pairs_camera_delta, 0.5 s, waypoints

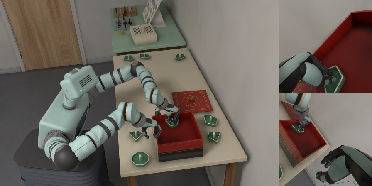R 52 188 1273, 8 82 57, 95 -24 22, 22, tips 13 22 105, 17 57 105, 3 56 105. L 181 145 1546, 9 79 60, -98 19 -11, 1, tips 12 -29 104, 18 -39 105, 3 -48 105. Base. Camera 1924, -7 -82 -57

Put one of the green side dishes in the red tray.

R: position x=+0 y=+0 z=+1 grip=+1 thumb thumb_x=+0 thumb_y=-1 thumb_z=+0 index index_x=+0 index_y=+0 index_z=+0 middle middle_x=+0 middle_y=-1 middle_z=+0 | L: position x=+0 y=+0 z=+0 rotation rx=-0.1 ry=+0.1 rz=+0.1 grip=+9 thumb thumb_x=+0 thumb_y=+6 thumb_z=+0 index index_x=+0 index_y=-7 index_z=+1 middle middle_x=+0 middle_y=-6 middle_z=+0 | base forward=+0 left=-1 turn_left=-0.1
